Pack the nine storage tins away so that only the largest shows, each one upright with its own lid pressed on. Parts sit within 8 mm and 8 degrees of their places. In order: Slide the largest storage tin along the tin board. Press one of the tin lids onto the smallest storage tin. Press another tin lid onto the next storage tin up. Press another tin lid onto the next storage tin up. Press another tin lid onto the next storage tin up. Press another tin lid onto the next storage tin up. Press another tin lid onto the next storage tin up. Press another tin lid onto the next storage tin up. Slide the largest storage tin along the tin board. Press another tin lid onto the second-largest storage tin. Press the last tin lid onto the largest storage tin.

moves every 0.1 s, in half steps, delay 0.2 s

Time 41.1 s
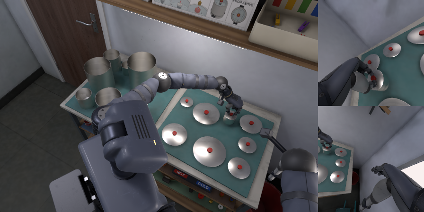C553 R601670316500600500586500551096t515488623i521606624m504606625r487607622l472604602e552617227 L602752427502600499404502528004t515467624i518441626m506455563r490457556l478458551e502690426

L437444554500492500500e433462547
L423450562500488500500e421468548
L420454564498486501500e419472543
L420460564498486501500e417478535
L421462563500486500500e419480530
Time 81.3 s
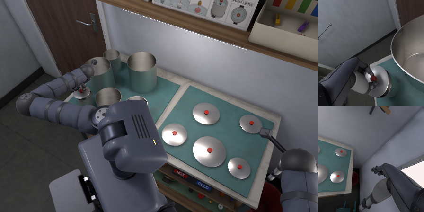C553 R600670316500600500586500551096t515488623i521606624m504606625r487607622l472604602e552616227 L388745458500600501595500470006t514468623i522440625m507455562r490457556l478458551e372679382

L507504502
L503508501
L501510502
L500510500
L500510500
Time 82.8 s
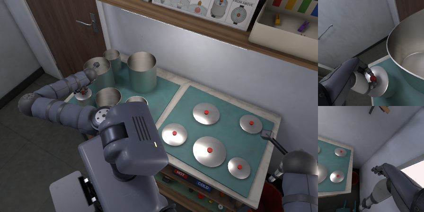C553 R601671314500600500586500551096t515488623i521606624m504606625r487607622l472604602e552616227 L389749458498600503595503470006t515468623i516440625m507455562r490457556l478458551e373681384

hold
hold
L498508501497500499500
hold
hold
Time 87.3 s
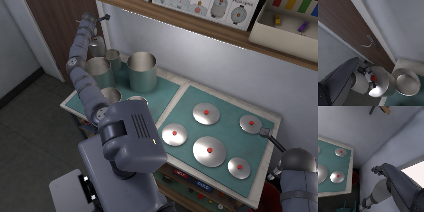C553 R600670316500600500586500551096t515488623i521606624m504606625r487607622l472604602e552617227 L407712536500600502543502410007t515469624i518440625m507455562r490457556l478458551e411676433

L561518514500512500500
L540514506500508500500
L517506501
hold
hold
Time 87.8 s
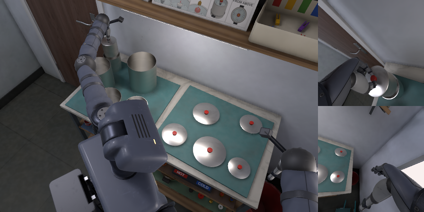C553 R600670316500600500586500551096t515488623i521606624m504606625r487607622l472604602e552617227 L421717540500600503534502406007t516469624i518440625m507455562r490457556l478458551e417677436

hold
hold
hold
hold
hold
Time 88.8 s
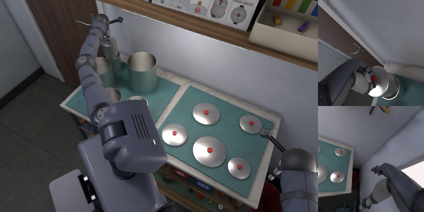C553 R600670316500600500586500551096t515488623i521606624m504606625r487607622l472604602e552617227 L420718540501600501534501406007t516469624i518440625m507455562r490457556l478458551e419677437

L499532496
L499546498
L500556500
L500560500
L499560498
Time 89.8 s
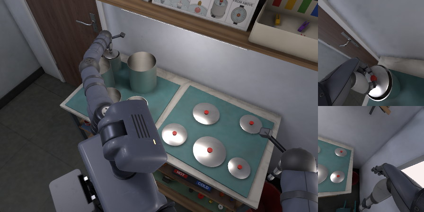C553 R600670316500600500586500551096t515488623i521606624m504606625r487607622l472604602e552617227 L420744540501600501534501406007t516469624i518440625m507455562r490457556l478458551e421682437

L499510498t504479493i502520492
L499504498t501493498i500507498
Lt499501500i499499500
Lt499502500i499498500
Lt500503500i500497500
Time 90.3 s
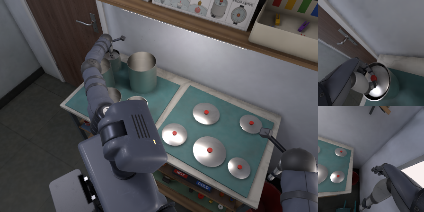C553 R600670316500600500586500551096t515488623i521606624m504606625r487607622l472604602e552617227 L420748540501600502534501406008t517470624i519439626m507455562r490457556l478458551e422684438

Lt500504500i500497500
Lt500504500i499494500m500501505r500502504l500501504
Lt499502500i498494499m500502507r500501504l500501503
Li497497499m500501508r500502507l501502506
L500500500i498500500m500501507l500500503
Lr500500504l500500503
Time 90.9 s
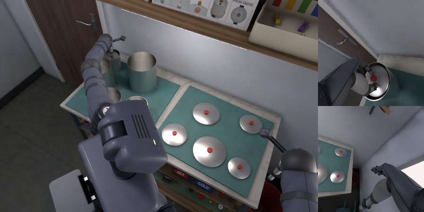C553 R600670316500600500586500551096t515488623i521606624m504606625r487607622l472604602e552617227 L420748540501600502534501406016t516475624i517432625m507456568r490458559l478459554e422684438

Lm500500502r500500502l500500502
Lm500500502r500500502
hold
Lr500500502l501500501
hold
L500494500
L500486500l500501501
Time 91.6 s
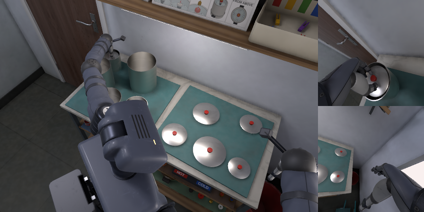C553 R600670316500600500586500551096t515488623i521606624m504606625r487607622l472604602e552617227 L420748540501600502534501406015t515475624i515432626m507457574r490459566l478460559e422684438

L500474500498500501500
L500466500
L499466498499500503500
L499472498l501500500
L500484500
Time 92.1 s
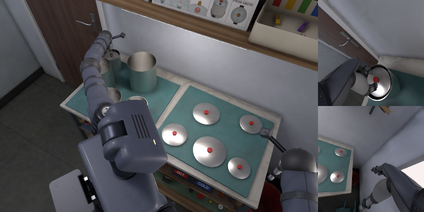C553 R600670316500600500586500551096t515488623i521606624m504606625r487607622l472604602e552617227 L420741540500600500534500406015t515475624i515432626m507457574r490459566l478461560e421682437

hold
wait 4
Lt500501500i500498500
Lt499508502i499489502
Lt499522502i499475501
Lt500531500i500469499
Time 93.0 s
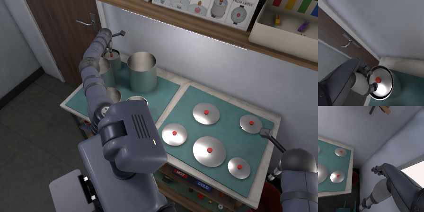C553 R600670316500600500586500551096t515488623i521606624m504606625r487607622l472604602e552617227 L420739540500600500534500406016t515475624i515431626m507457574r490459566l479461560e420681437

Lt501529497i501473496
hold
hold
hold
Li500499500
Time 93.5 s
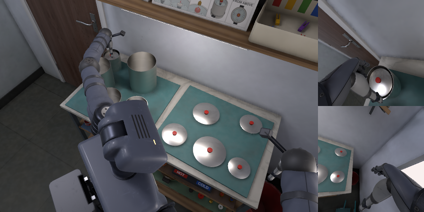C553 R600670316500600500586500551096t515488623i521606624m504606625r487607622l472604602e552617227 L420739540500600500534500406069t515510624i515395624m507457574r490459566l479461560e420681437

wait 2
L515488481500504500500t500487501i500508501
L530474457500506500500t500484500i500516501
L542460434500510500500t500485497i500516497
L551454423499512498500t500489491i500514490
L556452419499514498500t500488484i500513483
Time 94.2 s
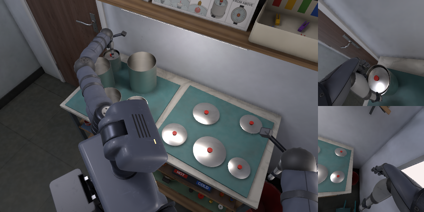C553 R600670316500600500586500551096t515488623i521606624m504606625r487607622l472604602e552616227 L424736535499600501531501405052t516499624i515406625m507457574r490459566l479461560e409676432

L560454418498516501500t500490486i501511486
L562458419498518501500t500488490i501510492e460484467
L562460419497520499500t500498499i500500501
L564462419497520499500t501492498i501505498m500500498r500500498l500500498
L567466420497522499500t501497499i501504499m500499500r500501500l500499500
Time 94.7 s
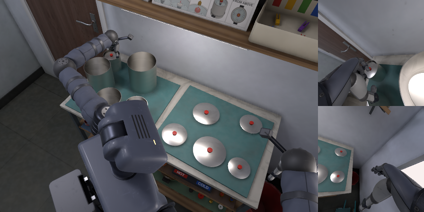C553 R600670316500600500586500551096t515488623i521606624m504606625r487607622l472604602e552617227 L438725515500600501519501402028t516483607i516425608m507457574r490459566l479461560e398669423

L571474421498522501500i501505499l500500501
L575482419498522501500t500499500r500500501l500500501
L576492421497524499500t500502500i500501500
L576498423499524498500t500495499i501507498m500500498r500499498l500500498
L578502423500524500500t500499500i499500500m500501500r501500500l501500500
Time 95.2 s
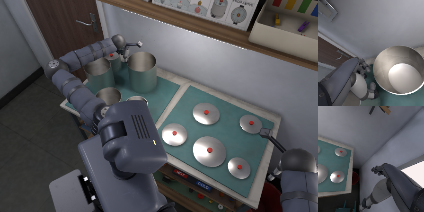C553 R600670316500600500586500551096t515488623i521606624m504606625r487607622l472604602e552617227 L459717491499600501497501400019t517477606i517430608m507456574r490460566l478461560e393667418

L578506423498524501500t500496499i500503499m500501499r500500499l501500499e511516515
L577512425497524499500t500501501i499496501m500500501r500500501l500500501
L577516427499524498500l500500501
L577522425500526500500
L577524425498526501500t500501500
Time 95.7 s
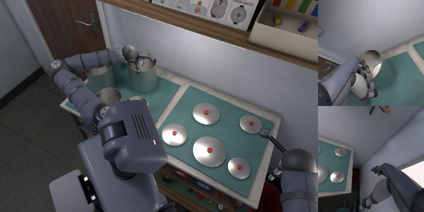C553 R600670316500600500586500551096t515488623i521606624m504606625r487607622l472604602e552616227 L480718471500600501475501403016t517475606i517432607m507457574r490460566l479461559e397669422

L577526427498526501500
L576528428500526500500
L576530429500526500500
L576530429499526498500
L576530428499526498500
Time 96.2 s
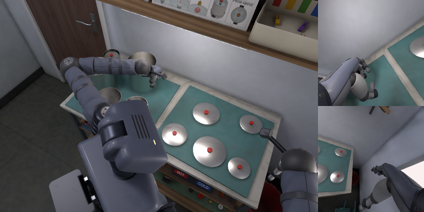C553 R600670316500600500586500551096t515488623i521606624m504606625r487607622l472604602e552616227 L500725451500600501452501412018t517476606i517430608m507456574r490459566l479461560e409675432

L576532428500528500500
L576532429498528501500
L576532429498528501500
L576530429500526500500e586536521
L576530428500526500500
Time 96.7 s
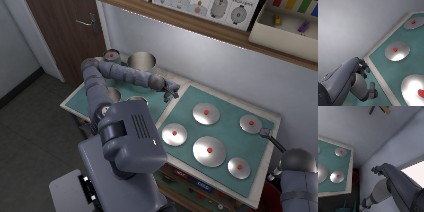C553 R600670316500600500586500551096t515488623i521606624m504606625r487607622l472604602e552616227 L521734432500600500432500427018t517476606i517430608m507456574r490459566l479461560e429685440

L576530428499528498500
L576532428499528498500
L576532429500528500500
L576530429500526500500
L576530429499526498500e586526485
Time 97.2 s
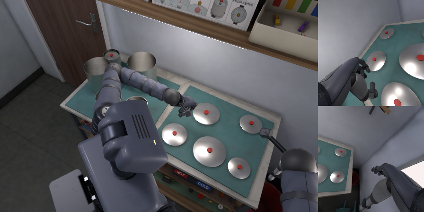C553 R600670316500600500586500551096t515488623i521606624m504606625r487607622l472604602e552616227 L542742412500600500415500447018t517476606i517430608m507456574r490459566l479461560e454696441

L576530429501526497500
L576530429502526499500
L574532428500526500500
L574532428499524498500
L576530429499522498500
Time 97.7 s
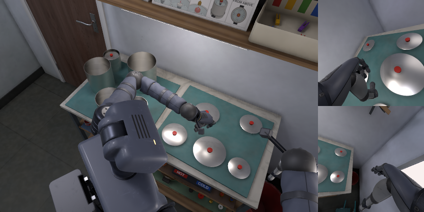C553 R600670316500600500586500551096t515488623i521606624m504606625r487607622l472604602e552616227 L563751393500600501405500469018t517476606i517430608m507456574r490459566l479461560e478704435

L576530429499522498500e578514454
L576530429500522500500
L574532430500520500500
L574534430499518498500
L574536430499514498500
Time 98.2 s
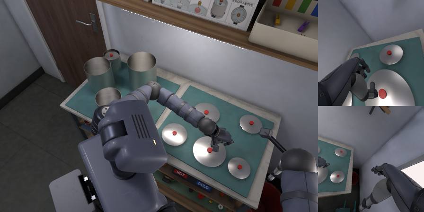C553 R600670316500600500586500551096t515488623i521606624m504606625r487607622l472604602e552616227 L584759374499600501400499490018t517476606i517430608m507456574r490459566l479461560e499709421

L571536433499512498500e562510430
L560534443499510498500
L545526458499508498500
L524516478
hold
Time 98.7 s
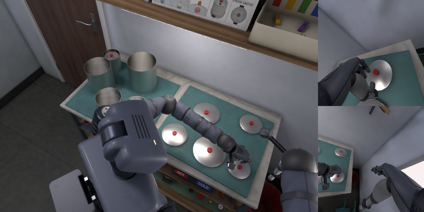C553 R601670316500600500586500551096t515488623i521606624m504606625r487607622l472604602e552616227 L602769357500600500400500503018t517476606i517430608m507456574r490459566l479461560e513712404

hold
hold
hold
hold
L501500502
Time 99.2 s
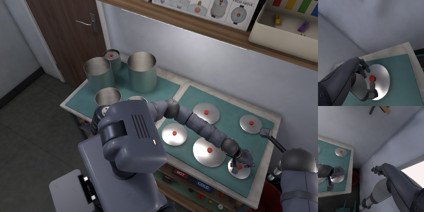C553 R600670316500600500586500551096t515488623i521606624m504606625r487607622l472604602e552616227 L604770355500600500400500504018t517476606i517430608m507456574r490459566l479461560e514712403

hold
hold
hold
hold
L501504504
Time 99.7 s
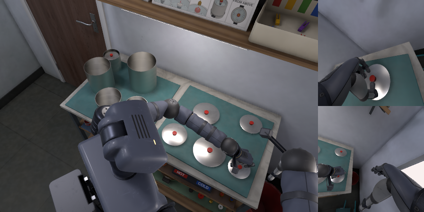C553 R600670316500600500586500551096t515488623i521606624m504606625r487607622l472604602e552616227 L604770355500600500400500504018t517476606i517430608m507456574r490459566l479461560e514712403

L500508506
L500512506
L499516504t501496500i501504500
L501520502t501495500i501505500
L500520500
L500514500i500505500
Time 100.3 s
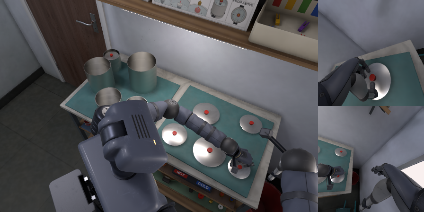C553 R600670316500600500586500551096t515488623i521606624m504606625r487607622l472604602e552616227 L604773357500600500400500504016t517475606i517432608m507456574r490459566l479461560e513714402

L500506500i500505500
L500502500t500499500i500505500
Lt499501500i500501500
Lt500497498i501503498m500500499r500500499l500500499
Lt500492496i501507496m500500497r500500497l501500497
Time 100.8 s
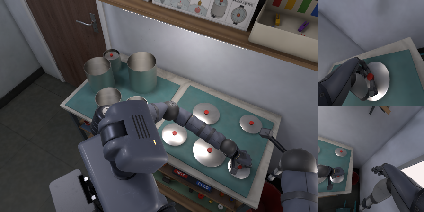C553 R600670316500600500586500551096t515488623i521606624m504606625r487607622l472604602e552616227 L604775356500600500400500504010t518472607i518438608m507456574r490459566l479461560e513715402

Lt501490496i502509495
L500492500m500500497r500500497
L501480502t501490497i502511496m500500497r500500497l501500497
L505454509500498500500m500500497
L504430518500496500500m500500497r500500497e505462523
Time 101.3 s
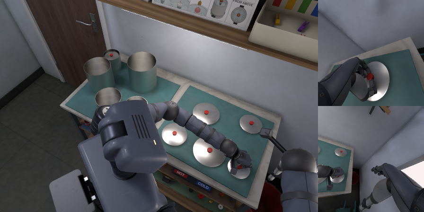C553 R600670316500600500586500551096t515488623i521606624m504606625r487607622l472604602e552616227 L604775356500600500400500504007t518469605i518438607m507456571r490460563l479461557e513714402

L488420535500494500500i502511495m500500497r500500497l500500498
L466422553500490500500
L450432566500488500500m500500497r500499497l500499498
L438444570501488502500
L431456573501486502500e439478566
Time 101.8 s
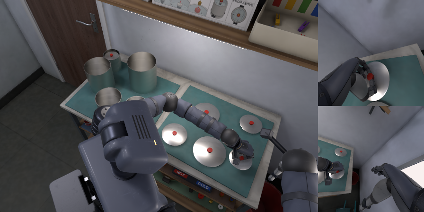C553 R601670316500600500586500551096t515488623i521606624m504606625r487607622l472604602e552617227 L600756365501600500400501497007t518469606i519438608m507456566r490460559l479461553e508705414

L427464574500484500500m500499498r499499499l500499499e432478564
L425468574498482501500
L423472575499482503500
L423474573501480502500r500499499l500499499
L423474573501480502500
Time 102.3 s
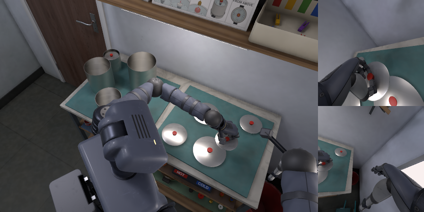C553 R600670316500600500586500551096t515488623i521606624m504606625r487607622l472604602e552616227 L581745385501600500401501483007t518469606i519438608m507455563r490458557l479459552e489701431

L423474573501480502500e418476539
L423476575501478502500e414474534
L424476572500476500500e412474528
L423476573498478501500
L423476573499478503500
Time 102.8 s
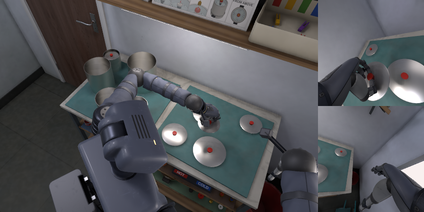C553 R600670316500600500586500551096t515488623i521606624m504606625r487607622l472604602e552616227 L561738405501600500407501464007t518469606i519438608m507455563r490458556l478458551e466695440

L423476573501476502500
L424476572500476500500
L424474572500476500500
L423476573501476502500
L423476573501474502500
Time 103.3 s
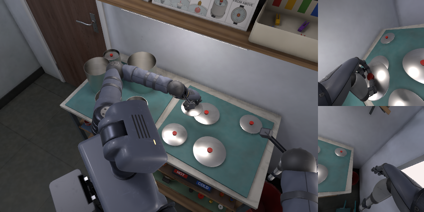C553 R600670316500600500586500551096t515488623i521606624m504606625r487607622l472604602e552617227 L540732425501600500417501444007t518469606i519438608m507455563r490458556l478458551e441688442

L424476572500474500500
L424476572500476500500
L423476573500476500500
L423476573501476502500
L423476573501474502500t502491495r500499499
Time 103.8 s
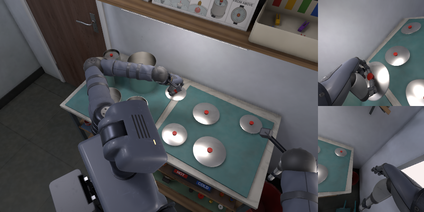C553 R600670316500600500586500551096t515488623i521606624m504606625r487607622l472604602e552617227 L519725444501600500432501427007t518469606i519438608m507455563r490458556l478458551e419679437

L424476572500474500500
L424478572500476500500
L423480573501476502500e453486471
L421484576500476500500
L421486576500476500500
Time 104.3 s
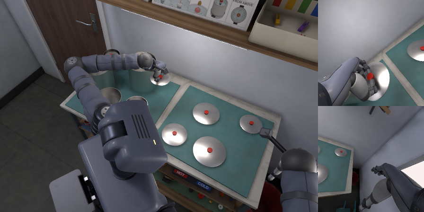C553 R600670316500600500586500551096t515488623i521606624m504606625r487607622l472604602e552617227 L498719464500600500451500413007t519469606i519438608m507455563r490457556l478458551e404673428

L421488576501476502500
L423490573500476500500
L423492573502478499500
L421492574503478501500
L421494576501478502500
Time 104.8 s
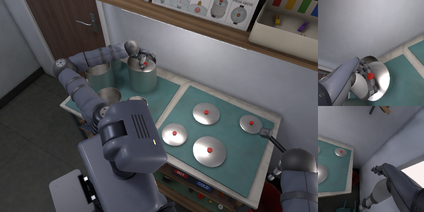C553 R600670316500600500586500551096t515488623i521606624m504606625r487607622l472604602e552616227 L476716484500600500471500404007t519469606i519438608m507455563r490457556l478458551e397669422

L423496575500478500500e497506499
L423500575500480500500
L423504575500480500500
L423512575503482501500
L425520574503482501500
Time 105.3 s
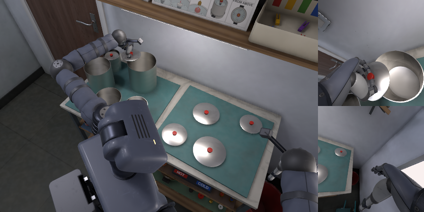C553 R600670316500600500586500551096t515488623i521606624m504606625r487607622l472604602e552616227 L455715505500600499491499400007t519469606i519438608m507455563r490457556l478458551e397670422

L428534571500482500500t500492497i502512494
L434546569500484500500
L439558566503486501500
L442566563503486501500
L445572559503488501500
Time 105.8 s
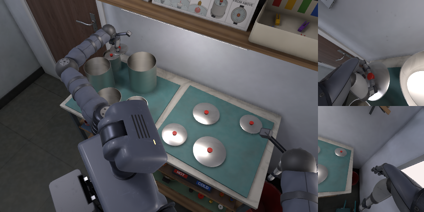C553 R600670316500600500586500551096t515488623i521606624m504606625r487607622l472604602e552616227 L435724524500600499507499400007t519469606i520438608m507455563r490457556l478458551e403673428

L449574556502490499500
L458564547502492499500
L469550535501494502500
L483528520
hold
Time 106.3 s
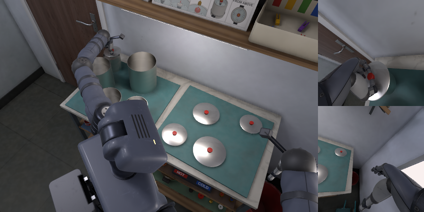C553 R600670316500600500586500551096t515488623i521606624m504606625r487607622l472604602e552616227 L422741538501600500516500401007t519469606i520438608m507455563r490457556l478458551e415679435

hold
hold
L500500500503500501500t501490496i501514492
L500502500505500503500t501487494i502515490
L499502496506500504500i502516490
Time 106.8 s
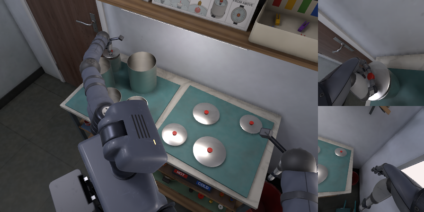C553 R600670316500600500586500551096t515488623i521606624m504606625r487607622l472604602e552616227 L420744540500600500517500401007t519469606i520438608m507455563r490457556l478458551e420682437

L499504496
L499508498503500501500
L502510499t502491497i501511494
L500512500
L500512500t500491496
